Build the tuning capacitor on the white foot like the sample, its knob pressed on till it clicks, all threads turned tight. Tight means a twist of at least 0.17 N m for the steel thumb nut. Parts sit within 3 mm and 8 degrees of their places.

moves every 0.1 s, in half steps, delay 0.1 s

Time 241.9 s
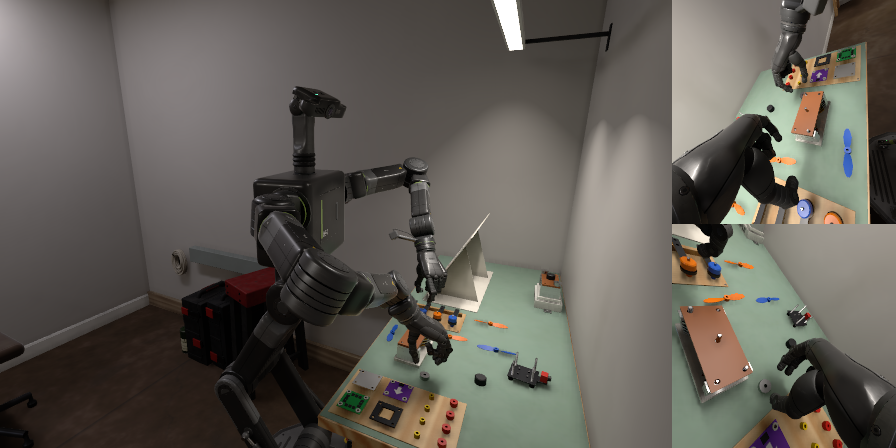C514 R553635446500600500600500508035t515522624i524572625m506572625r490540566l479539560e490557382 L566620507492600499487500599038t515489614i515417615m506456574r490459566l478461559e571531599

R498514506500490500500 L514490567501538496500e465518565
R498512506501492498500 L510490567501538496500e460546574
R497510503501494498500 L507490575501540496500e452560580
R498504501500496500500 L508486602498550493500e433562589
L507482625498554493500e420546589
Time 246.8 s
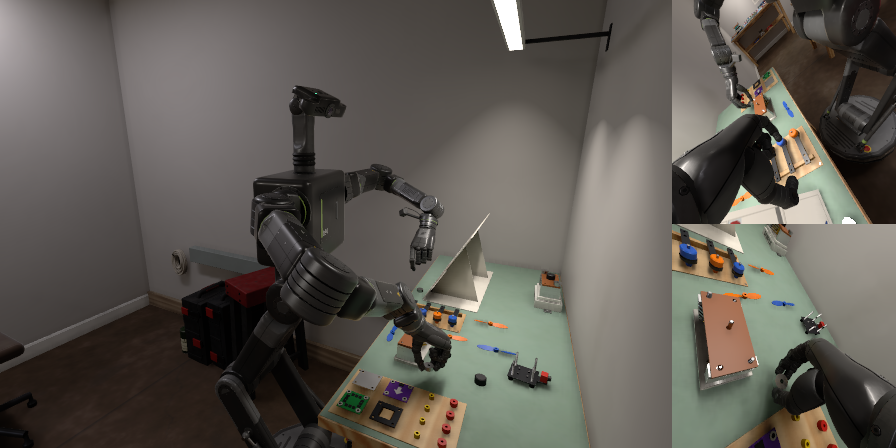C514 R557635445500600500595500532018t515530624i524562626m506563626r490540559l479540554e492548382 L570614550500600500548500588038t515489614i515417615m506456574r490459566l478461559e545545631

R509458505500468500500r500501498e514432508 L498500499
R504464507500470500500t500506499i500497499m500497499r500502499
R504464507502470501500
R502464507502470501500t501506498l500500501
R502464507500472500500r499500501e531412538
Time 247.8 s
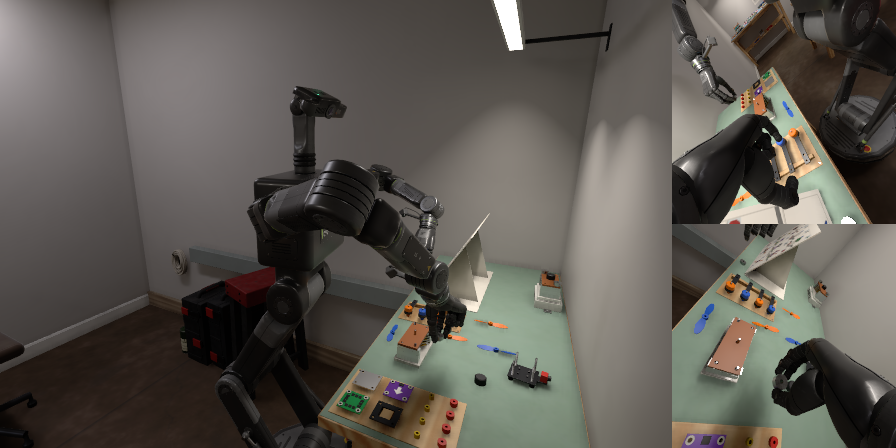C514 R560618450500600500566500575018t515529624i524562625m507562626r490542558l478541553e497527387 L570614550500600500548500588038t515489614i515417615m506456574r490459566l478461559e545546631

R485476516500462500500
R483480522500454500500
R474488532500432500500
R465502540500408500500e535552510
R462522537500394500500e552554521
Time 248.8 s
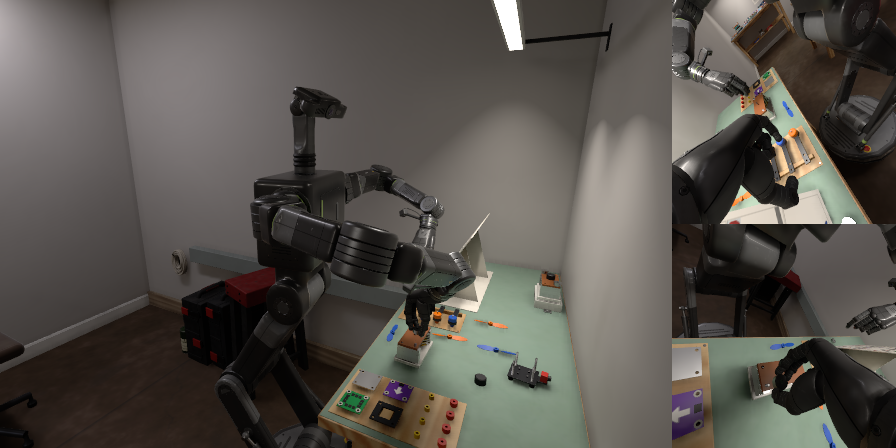C514 R550624461499600501458499591018t515529624i524562625m506562625r490542558l478541552e511549393 L570614550500600500548500588038t515489614i515417615m506456574r490459566l478461559e544546631

R497520497
R496508499500496500500
hold
hold
R499500498
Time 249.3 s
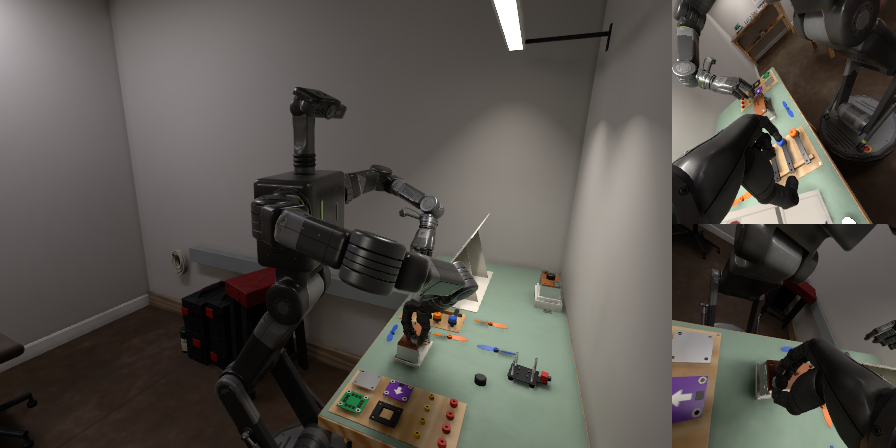C514 R550628461500600501451499587018t515529624i524562625m506562625r490543556l478542551e512551394 L570614550500600500548500588038t515489614i515417615m506456574r490459566l478461559e544546631

R499502498
R499506498
R499506498
R499506498
R498504499
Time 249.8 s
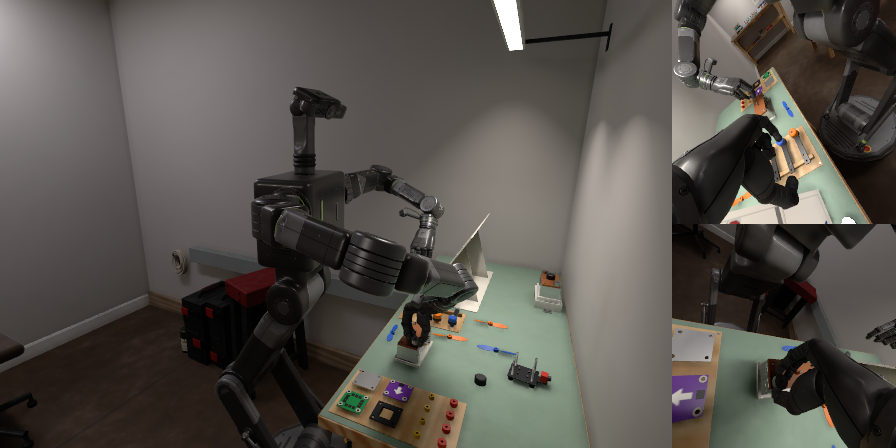C514 R550630460500600501451499587018t515529624i524562625m506562625r490543556l478542551e512551395 L570614550500600500548500588038t515489614i515417615m506456574r490459566l478461559e544546631

R498504499
hold
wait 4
R497498497
hold
hold
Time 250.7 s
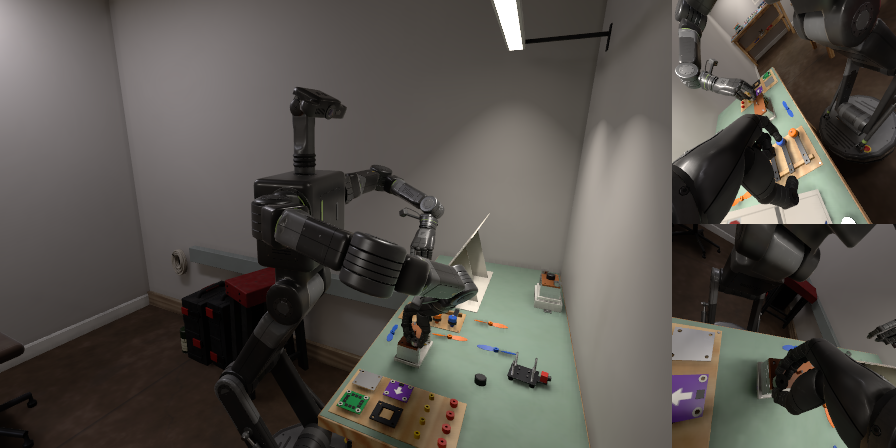C514 R550630461500600501451499587017t515530624i524562625m506562625r490543556l478542551e512552395 L570614550500600500548500588038t515489614i515417615m506456574r490459566l478461559e544546631

R497498497498520499500t500510498i499495499
R497498497498544499500t500513497i499493498m500493498e471486477
R497498497498576499500t500513496
R499498498501596498500m500491497e445470461
R499498498501596498500t503512496
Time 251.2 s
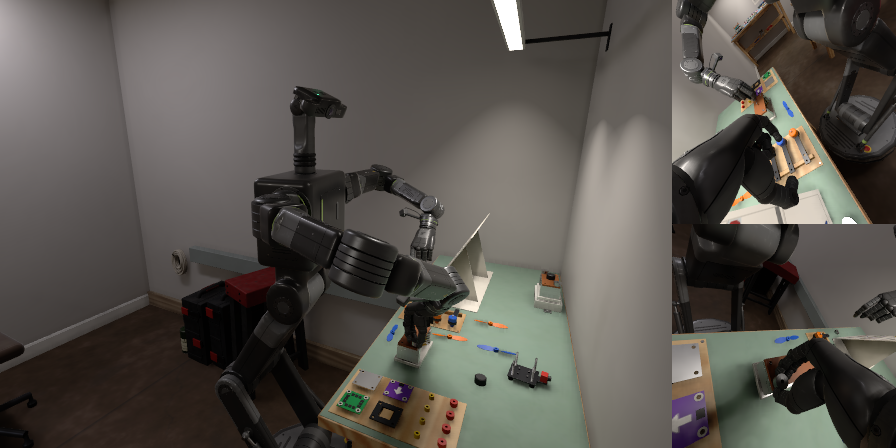C514 R550631461500600499499501600016t514531624i524561625m506564626r490543556l478542551e505549389 L570614550500600500548500588038t515489614i515417615m506456574r490459566l478461559e545546631

R499498498501586498500e472446483
R499498498500574500500m499490496
R499498498502560501500e514418517
R499498496502546499500e522428525 L499498498
R497498497500536500500e511458514
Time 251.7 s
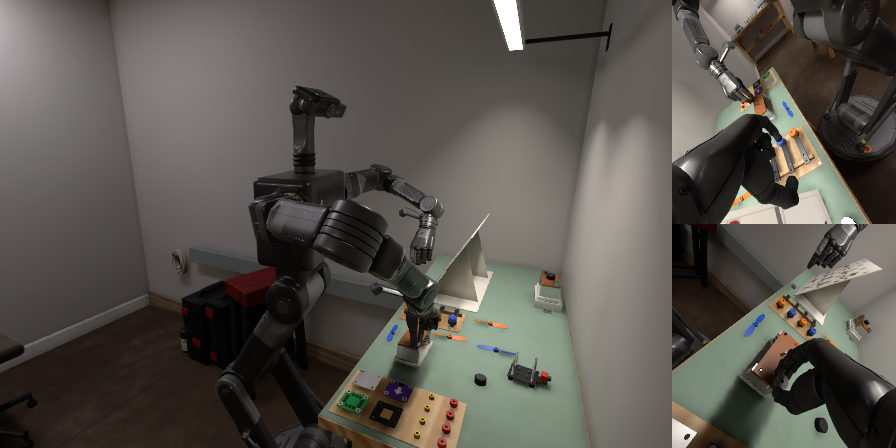C514 R550631461500600500546500589016t515531624i524562626m506563625r490543556l478542551e504534390 L570614550500600500548500588038t515489614i515417615m506456574r490459566l478461559e545545631

R496498499500532500500
R496498499500534500500
R497498497500534500500
R497498497500536500500
R499498498500542500500
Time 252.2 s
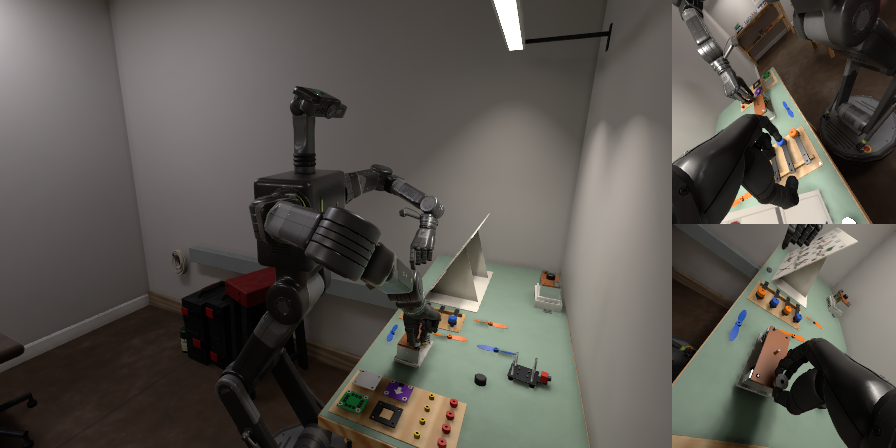C514 R550631461500600500570500571016t515531624i524561625m506563625r490543556l478542551e498543385 L570614549500600500548500588038t515489614i515417615m506456574r490459566l478461559e545546631

R499498498501548498500
R499498498501538498500
hold
hold
R499498498
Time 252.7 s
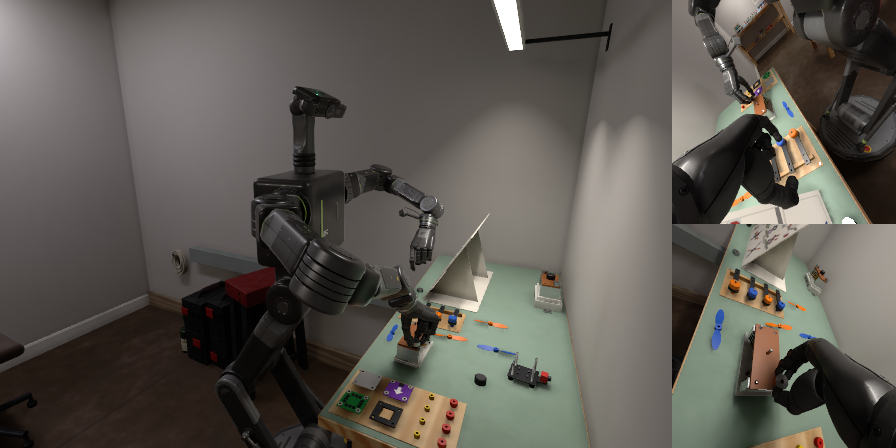C514 R550631461500600500583500556016t515530624i524561625m506563625r490543556l478542551e493552383 L570614550500600500548500588038t515489614i515417615m506456574r490459566l478461559e544546631

hold
Li500499501
Lt501504504i501494505m499500509
Lt501512509i504486509m498489532
Lt500518509i505482507m499459547
Lt499517505i506488504m500446539
Lt501510501i505495501m502451518
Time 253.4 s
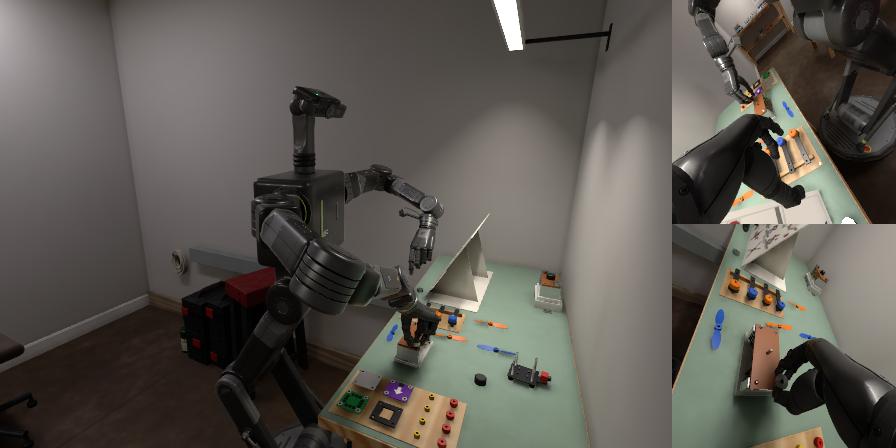C514 R550631461500600500583500556016t515530624i524561625m506563625r490543556l478542551e493552383 L570614550500600500548500588083t515507624i520397624m505422622r490459566l478461559e544546631

Lt500505499i503497500m502472503
Lm501488500
hold
hold
hold
L509516519500514500500t500490501i500505501m500505499
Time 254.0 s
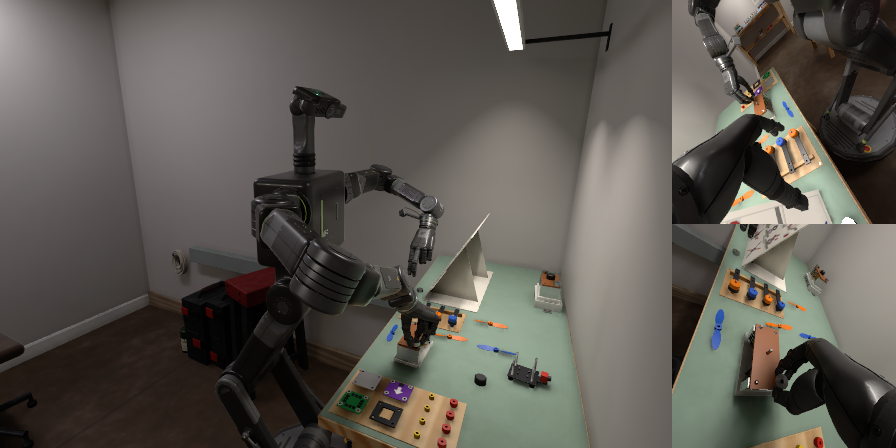C514 R550631461500600500583500556016t515530624i524561625m506563625r490543556l478542551e493552383 L570614550500600500548500588096t515512623i523394624m506394626r490459566l478461559e545546631

L521538542500530500500t500484501i500510501m500510499
L532568570500552500500t500484501i500512501m500512500
L538584586500564500500t499486500i501512500m500513500e541506472
L535586587500560500500t499486500i501511500m500513500e540506470
Rt501512497i498492498 L530572575501542498500t500486500i500511500m500512500e528512477
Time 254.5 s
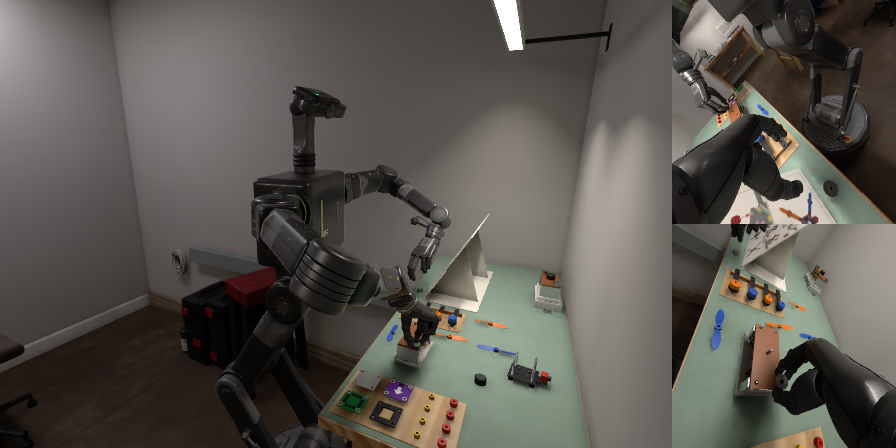C514 R550631461500600500583500556016t515530624i524561625m506562625r490543556l478542551e493552383 L577630565499600500577501563064t515490624i524411626m506411625r490459566l478461559e551547626

L520556554501520498500t500488500i500511500m500512500e514520487
L511540534t500496500i500512500m500512500e503518497
L504522516t500498500i500507500m500505500
Lt500499500i500506500m500505500
Lt500498500
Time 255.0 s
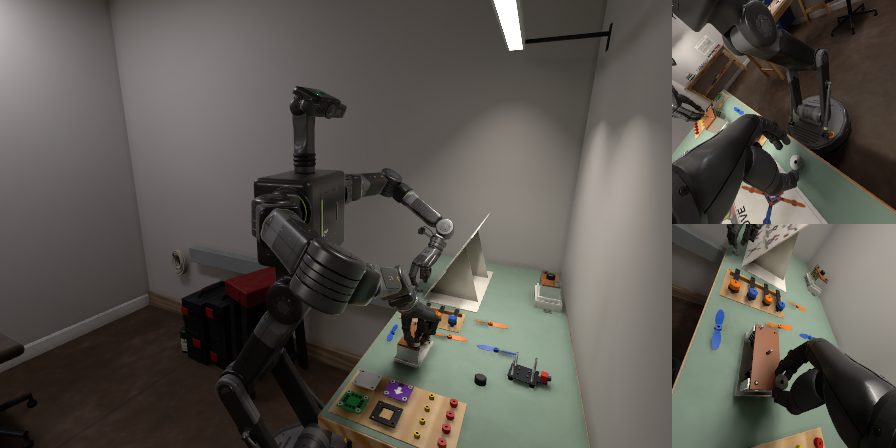C514 R550631461500600500583500556016t515530624i524561626m506562625r490543556l478542551e493552383 L580639574500600500583500556039t515480624i524427626m506426625r490459566l478461559e553550625

Lt500498500i500503500
Lt500499500i500501500
Lt500498500i500502500m500501500
L498500499t500499500i500500499
L498510499i500499500
L498522499i500499500
L498530499
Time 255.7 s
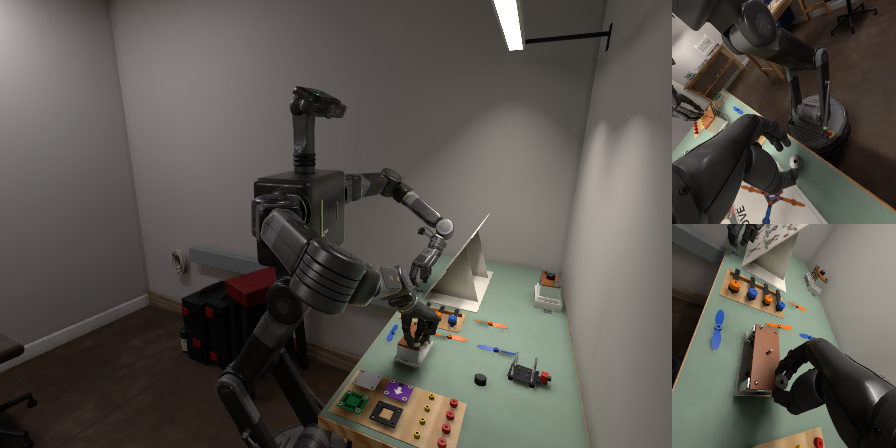C514 R550631461500600500583500556016t515530624i524561626m506562625r490543556l478542551e493552383 L580640574500600500582500557035t515478624i524428625m506428625r490459566l478461559e553551624

L498530499
L498522499
L499514498
hold
hold
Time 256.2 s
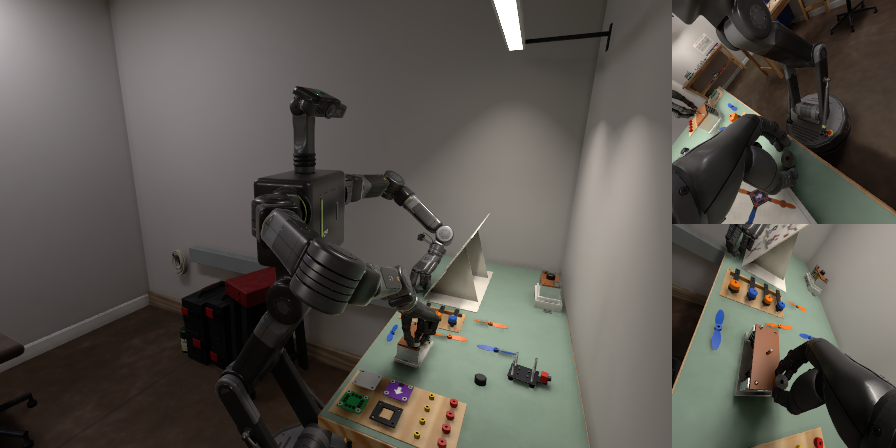C514 R550631461500600500583500556016t515530624i524561626m506562625r490543556l478542551e493552383 L580646574500600500583500556035t515478624i524428625m506428625r490459566l478461559e555553623

hold
hold
Rt500513497i499493497m500493497
hold
L498496499
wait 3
Lt500495500i500505500m500504500
hold
Li500505500m500505500
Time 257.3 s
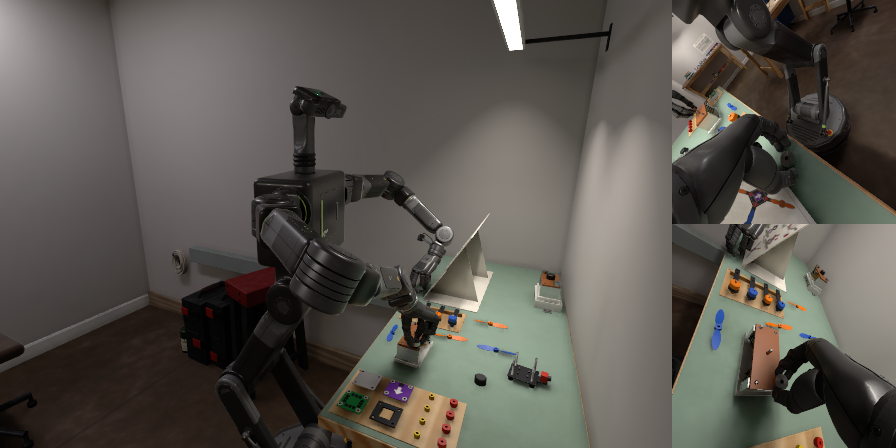C514 R550631461500600500583500556016t515530624i524561625m506563625r490543556l478542551e493552383 L580646574500600500582500557028t515474624i524432625m506431625r490459566l478461559e555553623

Lt500496500i500505500m500505500
Lt500496500i500505500
Lt500496500i500505500m500505500
Lt500501500i500505500m500505500
Li500506500m500499500
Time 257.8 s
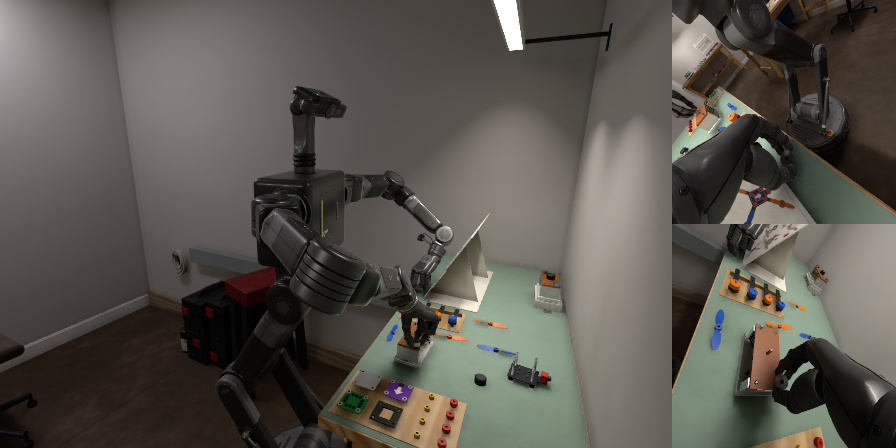C514 R550631461500600500583500556016t515530624i524561625m506563625r490543556l478542551e493552383 L580646574500600500582500557019t515472625i524438626m506437626r490459566l478461559e555553623

Lt500495499i499501499m500501499
Lt501489498i499501499m500502499r500500497l501500498
Lt501490498i499500499
L499494498t501494498m500502499r500500497l501500497
L497482497i500503499m500503499r500500497
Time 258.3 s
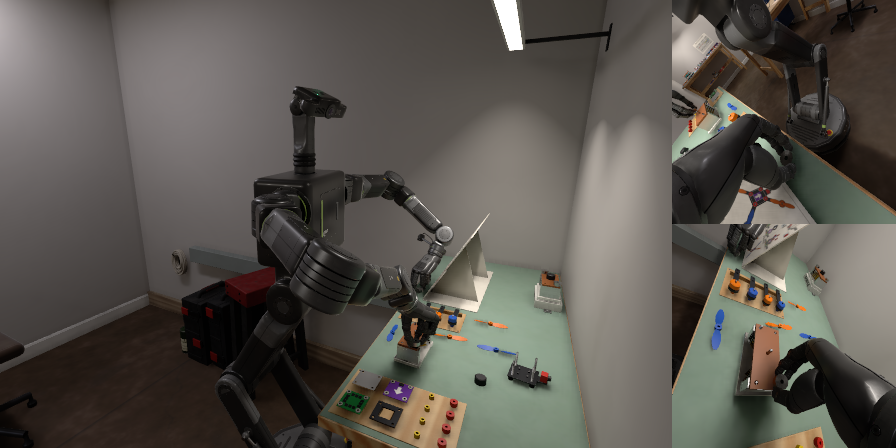C514 R550631461500600500583500556016t515530624i524561625m506563625r490543556l478542551e493552383 L580646574500600500582500557018t515470624i523438626m506436625r490460563l479461557e555553623

L495462496502498501500t500495499l500500498
L483442480502488501500r500500497l500499498
L462428451500472500500r500499498
L450426415500452500500
L451434384500436500500e475484522
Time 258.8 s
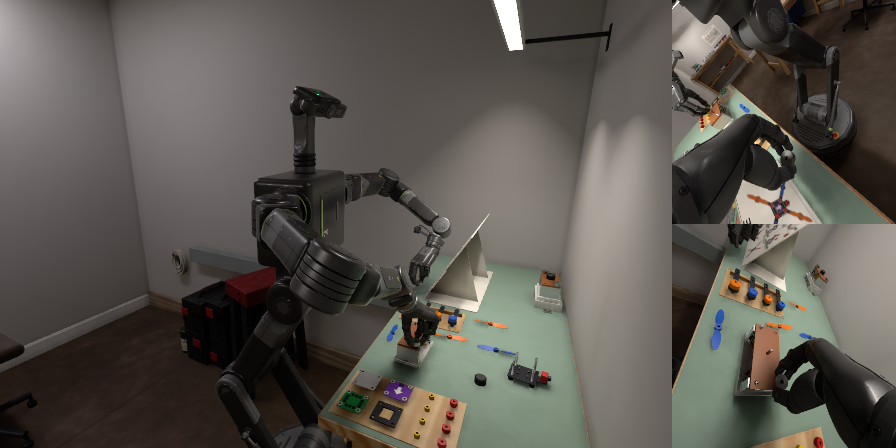C514 R550631461500600500583500556016t515530624i524561625m506563625r490543556l478542551e493552383 L574632563500600501569499573018t515470624i524438625m506436625r490459560l479460554e548550628

L461448364500428500500r500499499l500499499e500486500
L472462354500424500500t500494498m500504498e523488484
L482474361500430500500t500492498i499503499r499499498l500499498e541490468
R499498498 L490484376498438499500i499504499e552488459
L493488394498448499500r500499498
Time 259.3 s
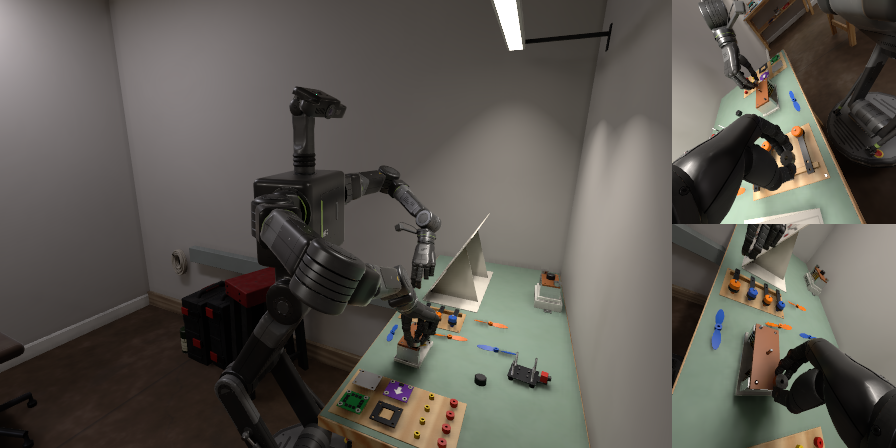C514 R550631461500600500583500556016t515530624i524561625m506563625r490543556l478542551e493552383 L569625535500600502524498597018t515470624i524439625m507437625r490458558l478459552e554546624

L494492405498452499500r500499498l500500499
Re498502499 L494494407498454499500e552512444
L492496406498454499500e548536441
L494496407500452500500e546556441
L490496399501446498500e548580422
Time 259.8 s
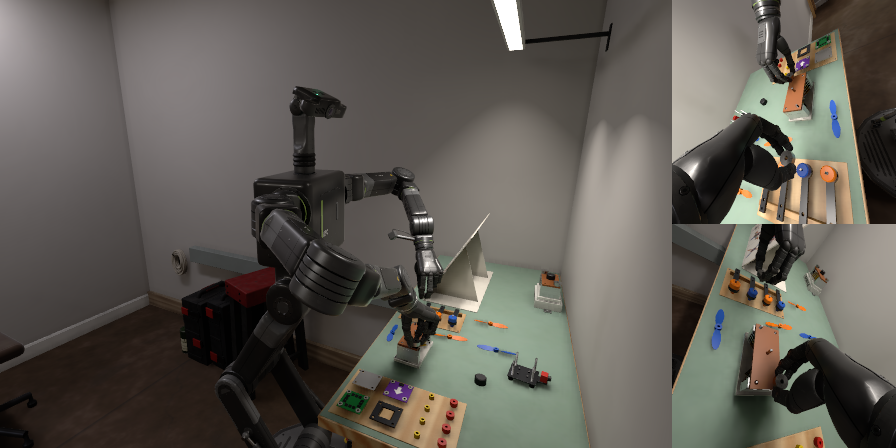C514 R550631461500600500583500556016t515530624i524561625m506563625r490543556l478542551e493553383 L567624513500600501487499599018t515470624i524439625m507437625r490457556l478459551e566550610

L482498382501434498500e553598388
L467500378499426498500
L448502393499428498500
L441510431499444498500
L453520470499466498500
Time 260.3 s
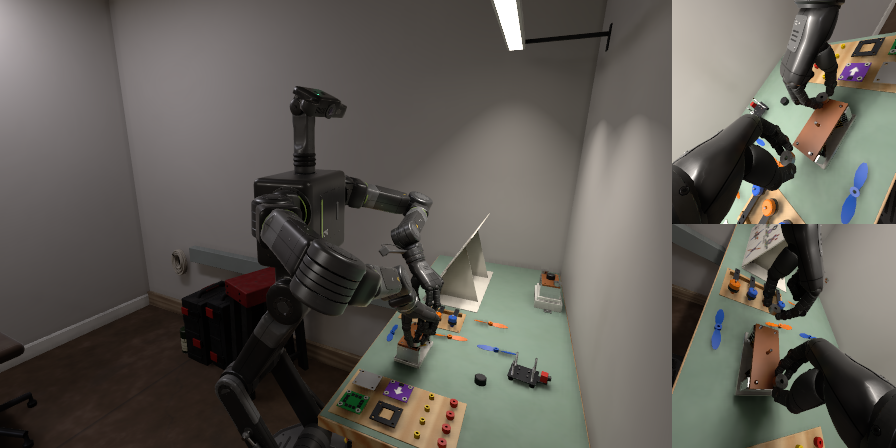C514 R550631460500600500583500556016t515531624i524561625m506563625r490543556l478542551e493553383 L558625488500600501437499578017t515470624i524439625m507437625r490457556l478459551e576571581

L471524494498484499500
L486518504t500493498i500502499
L495506503500500500500t500495499m499503499
Lr500500501l501500501
L500498500r500501502
